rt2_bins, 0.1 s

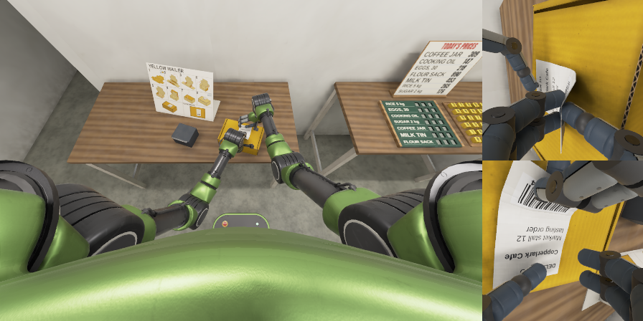R 673 -16 121, 12 59 -80, -10 81 58, 30, tips 0 -24 145, 12 23 146, -12 23 146. L 598 -9 109, 76 -23 -61, -59 18 -79, 0, tips 0 6 144, 12 -6 146, -12 -5 146. Base. Head 0 66. Camera 94 0 910, 40 0 -91, 0 -100 0

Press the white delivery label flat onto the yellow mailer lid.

0 128 128 122 128 128 128 195 128 128 128 128 128 128 128 128 128 128 128 128 128 128 128 255 128 128 128 128 128 128 128 128 128 128 128 128 128 128
